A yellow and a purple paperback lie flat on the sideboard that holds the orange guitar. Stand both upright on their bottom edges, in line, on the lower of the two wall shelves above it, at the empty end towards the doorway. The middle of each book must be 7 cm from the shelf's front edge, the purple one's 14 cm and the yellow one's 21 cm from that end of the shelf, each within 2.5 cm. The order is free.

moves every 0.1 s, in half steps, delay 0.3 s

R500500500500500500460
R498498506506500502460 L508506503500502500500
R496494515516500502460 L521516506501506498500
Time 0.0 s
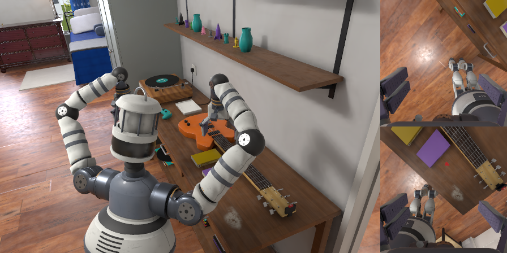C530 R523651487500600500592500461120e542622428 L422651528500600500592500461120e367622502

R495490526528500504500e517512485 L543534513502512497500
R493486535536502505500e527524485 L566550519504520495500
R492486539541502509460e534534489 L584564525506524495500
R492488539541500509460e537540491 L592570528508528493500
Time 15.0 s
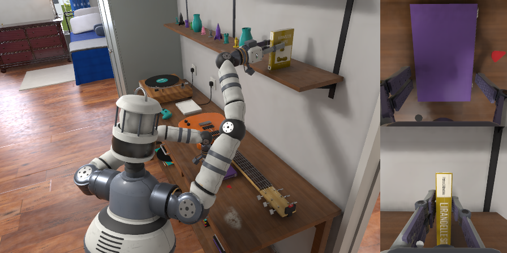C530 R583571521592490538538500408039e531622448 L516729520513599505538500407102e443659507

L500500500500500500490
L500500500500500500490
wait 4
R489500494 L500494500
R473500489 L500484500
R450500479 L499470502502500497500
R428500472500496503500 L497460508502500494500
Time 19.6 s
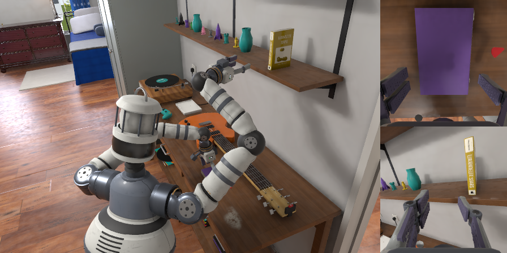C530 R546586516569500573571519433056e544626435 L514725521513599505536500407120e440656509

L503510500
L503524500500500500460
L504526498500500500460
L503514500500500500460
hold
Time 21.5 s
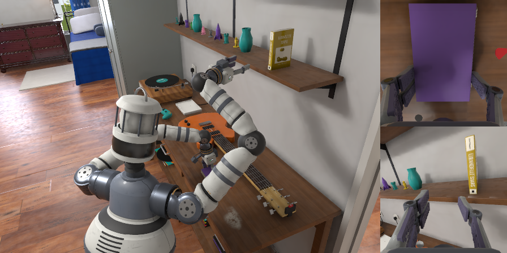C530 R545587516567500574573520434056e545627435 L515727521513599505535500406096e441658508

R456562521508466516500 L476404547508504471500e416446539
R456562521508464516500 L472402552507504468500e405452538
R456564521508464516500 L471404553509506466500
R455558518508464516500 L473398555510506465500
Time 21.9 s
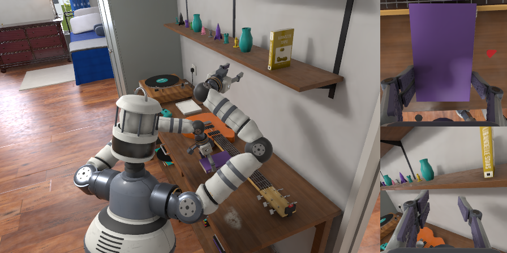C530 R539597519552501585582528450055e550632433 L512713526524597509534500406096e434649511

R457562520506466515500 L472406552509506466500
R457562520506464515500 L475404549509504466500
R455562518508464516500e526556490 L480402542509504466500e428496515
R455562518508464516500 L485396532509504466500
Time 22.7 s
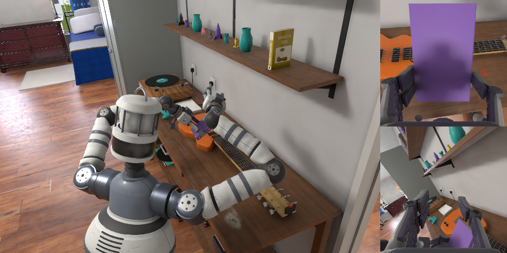C530 R520621527506497600586550496056e561652429 L502672545567573517526498404096e400638520

R481528508505484506500 L495402514508504471500e476508504
R491514505502490504500 L496426512506504476500e484510505
L498452509505502484500
L499474504
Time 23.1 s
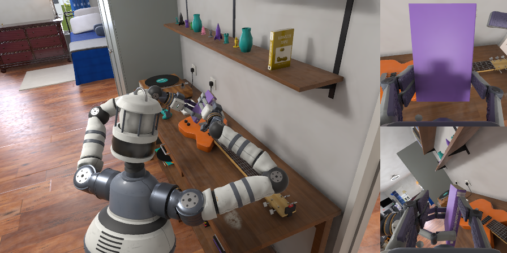C530 R513631529488492599581557515055e564660427 L501650548582554519522499403096e391636520

L498490499501500496500
hold
hold
hold
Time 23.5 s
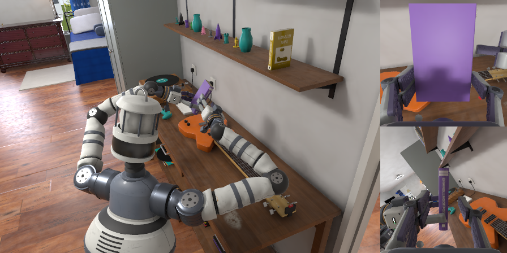C530 R513632530485491598580558517056e564662427 L500641549587546519521500402096e389637520

R496498522
R490496545500502500500
R487496559 L500500503
R490496555
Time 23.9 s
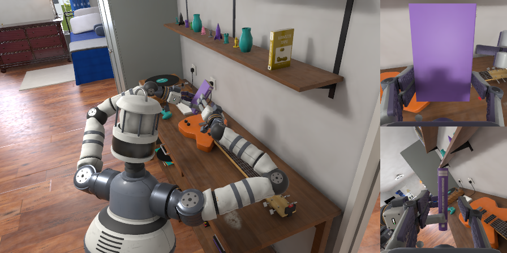C530 R513632530485491598580558517055e564662427 L500641549587545519521500402096e389637520

R494496546
R495498536503500500460
R496498525503500500460
R499500514500500500460
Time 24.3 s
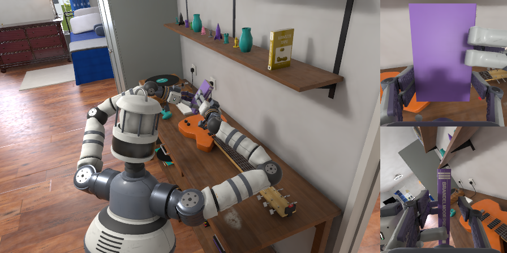C530 R510631541485492599580558517056e562661437 L500641550587545519521500402096e389637520

hold
R500500500500502500460
R500500500500502500479
hold
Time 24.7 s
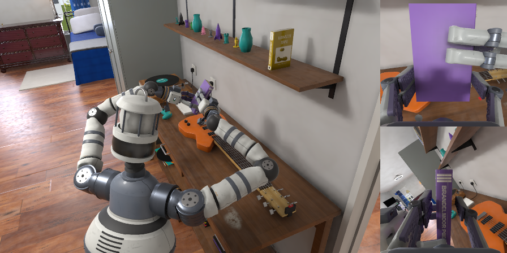C530 R510631546485491599580557517033e560661442 L500641550587545519521500402096e389637520

R500498500500500500500
hold
hold
R500500500
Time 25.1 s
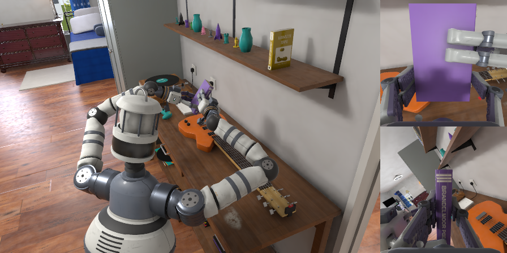C530 R510631546486491599580557517022e560660442 L500641550587545518521500402096e389637520

hold
hold
L500500500500500500524
hold
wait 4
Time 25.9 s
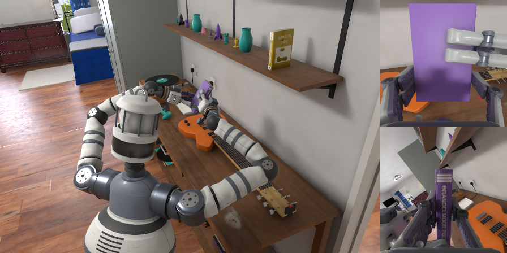C530 R510631546486491599580558517022e560660442 L500641550587545519521500402096e389637520

hold
hold
R504496501500502500500 L494496498
R512490501500506497500 L482490496
R525476497498514493500 L462480491
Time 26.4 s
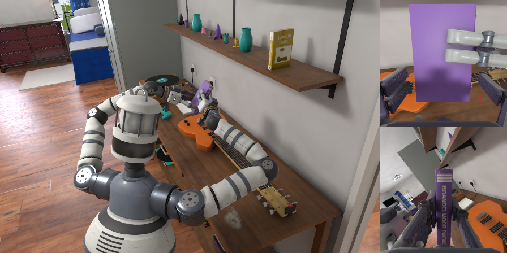C530 R510631546486491599580557517022e560660442 L500641550587545519521500402120e389637520

R539458485495524491500 L439470488
R549438467493532487500 L427462483
R551428451491534485500 L428462485
R551426441491536485500 L444470487
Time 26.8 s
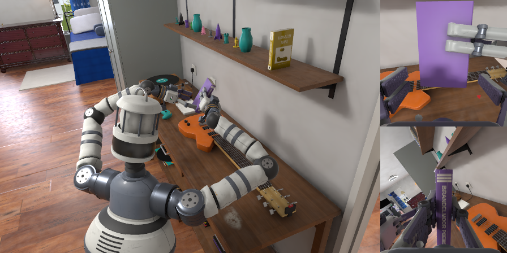C530 R514628546492493599583555510022e559659441 L495639548587545519521500402120e386637520

R552426437492536484500 L463482492
R552424434492538484500 L480490497
R552420434492538484500e479450484
R550420432492538484500 Le502504504
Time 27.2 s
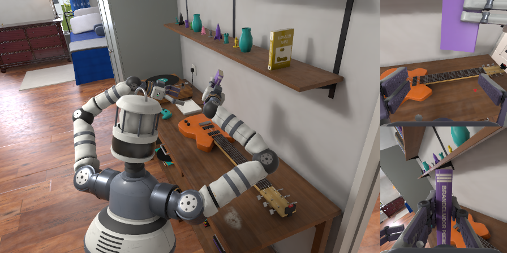C530 R524614536515499599588546487022e558648437 L482632546587545519521500402120e375635517

R550422432494536485500 L500500500
R550424432493536487500
R550420432492538484500e469458494
R548420431492538484500e470464502
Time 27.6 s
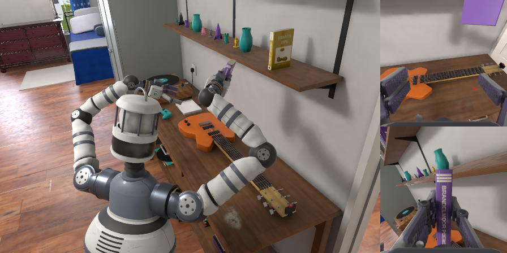C530 R534599522540501592586535462022e554637433 L481631545587545519521500402120e373635516

R549424434492538484500e470464499
R550420432494538482500e467460490
R547424433494536482500e467462487
R554432441494536485500e470470489
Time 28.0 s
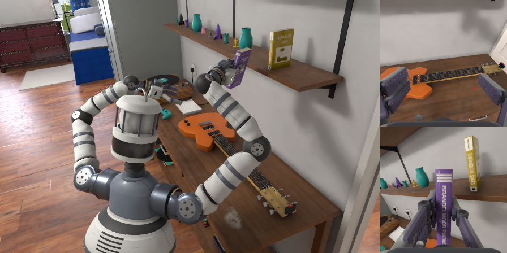C530 R544583509561501579577523440022e548629431 L481631545587545519521500402120e373636517

R563444455494534485500e476478494
R576464481494532485500e489492504
R589486509494530485500
R596504529495526486500
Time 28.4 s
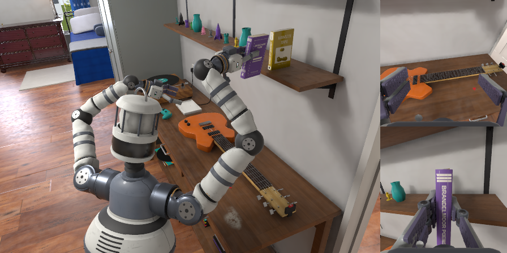C530 R555569496579498562561512422022e541621429 L481631545587545519521500402120e373636517

R600516537495524486500
R591518536496518489500
R577518532498512493500
R556516523499506494500
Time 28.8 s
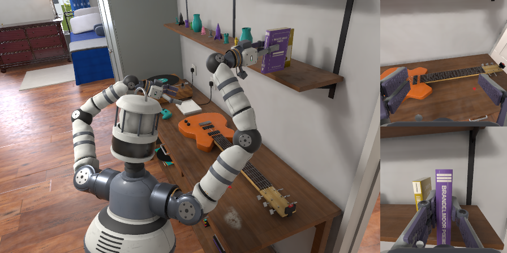C530 R573567498589493545545504411022e540621431 L481631545587545519521500402120e373636517

R536512515
R520508510
R506502505500500500500
hold
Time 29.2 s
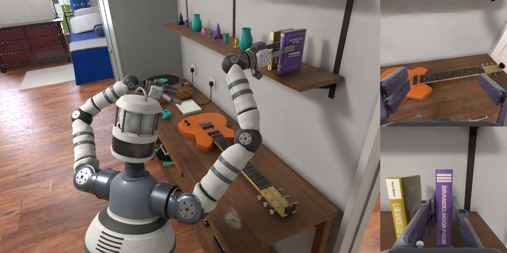C530 R588570504592490538538500407022e542624435 L481631545587545519521500402120e373636517

hold
hold
hold
R500502500
R500506500
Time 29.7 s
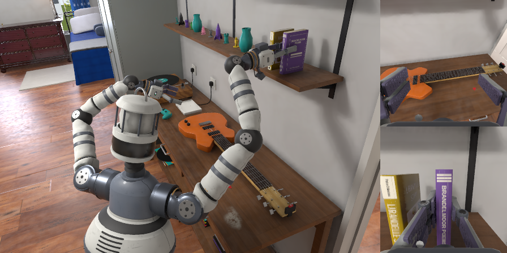C530 R589571505592490538538500407022e542625436 L481631545587545519521500402120e373636517

R500508500
R500508500e509510502
R500508500
R500500500500500500500
hold
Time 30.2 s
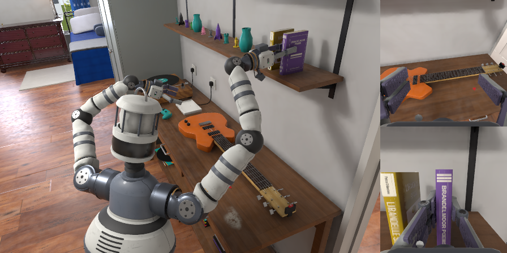C530 R589572505592490538538500407022e543625435 L481631545587545519521500402120e373636517

hold
hold
hold
hold
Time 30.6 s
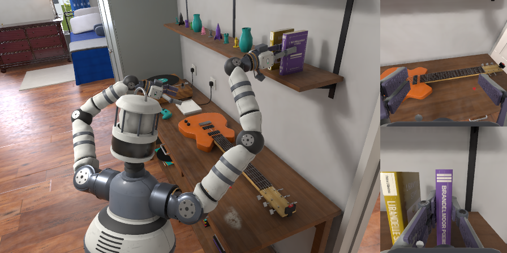C530 R589572505592489538538500407022e544626436 L481631545587545519521500402120e373636517

R502500501499500502533
hold
hold
hold
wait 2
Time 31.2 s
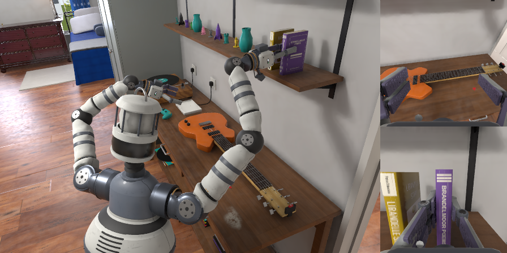C530 R589572505592490538538500407022e543626436 L481631545587545519521500402120e373636517

hold
hold
R498500499
R486500495
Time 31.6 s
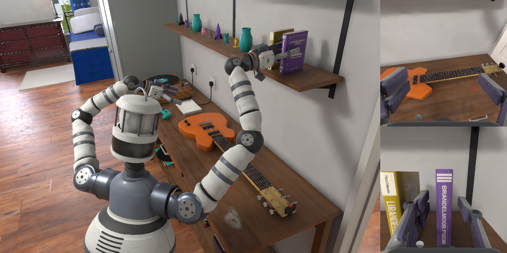C530 R589572505592490538538500407055e543626436 L481631545587545519521500402120e373636517

R471500488
R449500478
R429500470
R416498468
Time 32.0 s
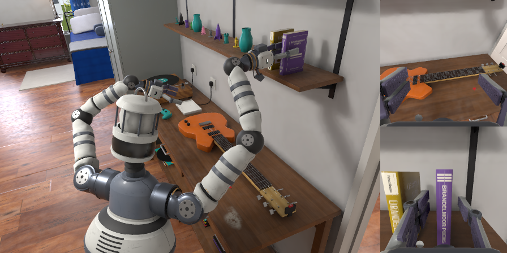C530 R588572504592490538538500407055e543626436 L481631545587545519521500402120e373636517

R413498468
R425498472
R448500479
R473500489
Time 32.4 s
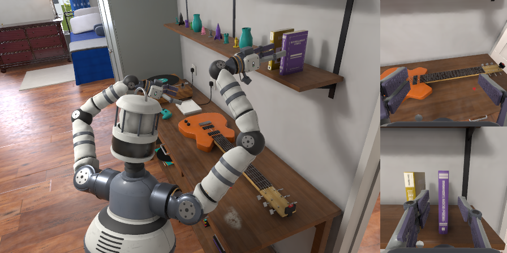C530 R573571498592489538538500408055e543624432 L481631545587545518521500402120e373636517

hold
hold
R500500500
hold
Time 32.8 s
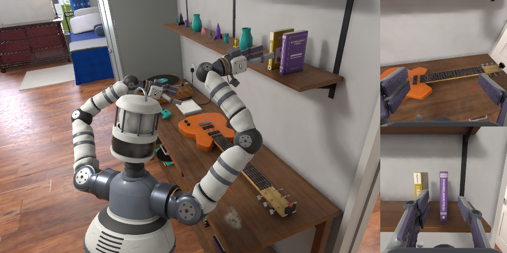C530 R564571494592490538538500408055e541621430 L481631545587545519521500402120e373636517

hold
hold
hold
hold
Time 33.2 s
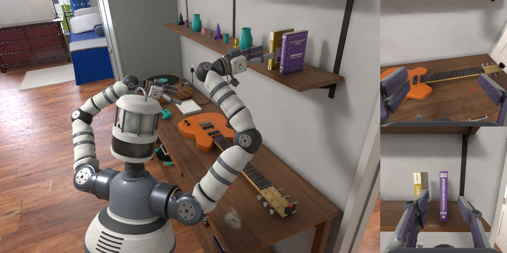C530 R564571494592490538538500407055e540621430 L481631545587545519521500402120e373636517

hold
hold
hold
hold
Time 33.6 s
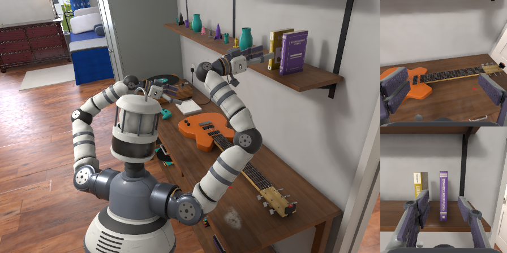C530 R564571494592490538538500407055e540621430 L481631545587545519521500402120e373636517

done
